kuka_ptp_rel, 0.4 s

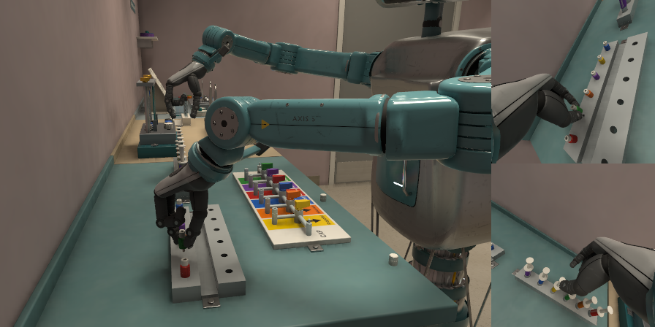R joints 108 45 -86 87 81 -63 45, 632 -195 194, -2 24 -97, 100 10 0, 21, tips 15 22 124, 15 72 125, 6 44 74. L joints 92 52 -87 88 81 -50 7, 614 259 58, 0 0 -100, -87 50 0, 0, tips 13 -36 124, 18 -58 125, 6 -44 69. Torso joints 250. Base. Camera 573 833 335, -10 -96 -26, -99 10 0

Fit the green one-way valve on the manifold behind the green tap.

R: GRIP(21.4)
L: PTP_REL {A1 1.99, A2 -4.53, A3 -0.15, A4 9.89, A5 -9.41, A6 -4.75, A7 17.33}
L: GRIP(0.5)
L: SET_thumb({thumb_x 0.9, thumb_y 0.4, thumb_z -0.7})
L: SET_index({index_x -0.3, index_y -1.0, index_z -0.3})
L: SET_middle({middle_x 0.0, middle_y -0.1, middle_z -2.9})
